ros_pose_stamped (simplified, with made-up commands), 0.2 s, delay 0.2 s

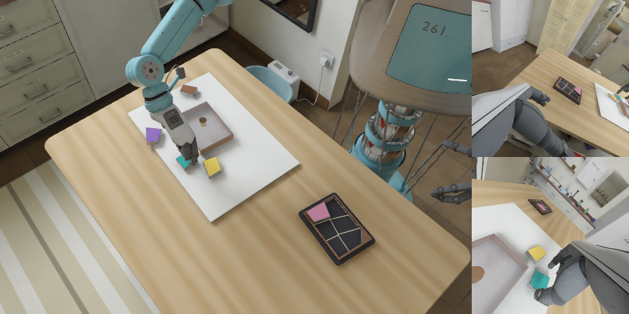R 417 -506 880, 0 0 -100, 58 82 0, 31, tips 15 15 125, 15 79 126, 6 43 74. L 308 70 939, -21 -85 -49, -93 2 36, 96, tips 15 12 123, 21 -106 124, 4 -106 125. Base. Camera 900 -203 1667, -53 -19 -82, -33 94 0
right_pose: {position: {x: 0.4169, y: -0.5063, z: 0.8796}, orientation: {x: 0.303, y: 0.953, z: 0.000, w: 0.002}}
right_gripper: {position: 0.0306}
right_thumb: {thumb_x: 0.0151, thumb_y: 0.0154, thumb_z: 0.1246}
right_index: {index_x: 0.0153, index_y: 0.0786, index_z: 0.1259}
right_middle: {middle_x: 0.0061, middle_y: 0.0434, middle_z: 0.0742}
left_pose: {position: {x: 0.3078, y: 0.0695, z: 0.9390}, orientation: {x: 0.663, y: -0.552, z: 0.219, w: 0.455}}
left_gripper: {position: 0.0960}
left_thumb: {thumb_x: 0.0151, thumb_y: 0.0119, thumb_z: 0.1231}
left_index: {index_x: 0.0212, index_y: -0.1056, index_z: 0.1243}
left_middle: {middle_x: 0.0041, middle_y: -0.1061, middle_z: 0.1253}
base: {forward: 0.0000, left: 0.0000, turn_left: 0.000}

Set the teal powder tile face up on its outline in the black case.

right_pose: {position: {x: 0.4186, y: -0.5067, z: 0.8624}, orientation: {x: 0.303, y: 0.953, z: 0.000, w: 0.002}}
right_gripper: {position: 0.0310}
right_thumb: {thumb_x: 0.0153, thumb_y: 0.0151, thumb_z: 0.1247}
right_index: {index_x: 0.0153, index_y: 0.0789, index_z: 0.1259}
right_middle: {middle_x: 0.0061, middle_y: 0.0434, middle_z: 0.0743}
